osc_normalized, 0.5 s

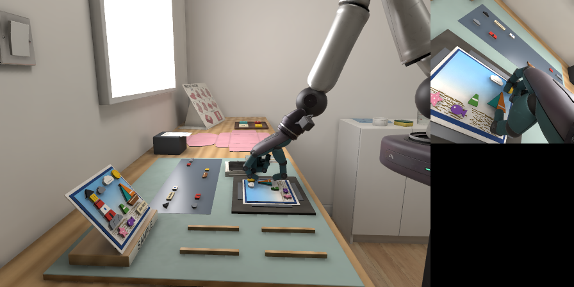R 445 -129 849, -1 0 -100, 96 -28 -1, 22, tips 17 21 107, 17 72 108, 6 44 74, -10 41 64, -21 39 58. Base. Camera 703 597 1123, -16 -96 -22, -99 17 -2

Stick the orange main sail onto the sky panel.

[-0.115, 0.000, -0.072, 0.020, 0.043, 0.001, 0.55, 0.000, 0.000, 0.000, 0.000, 0.000, 0.000, 0.000, 0.000, 0.000, 0.000, -0.007, 0.012, -0.003, 0.000, 0.006, 0.000, 0.000, 0.000]
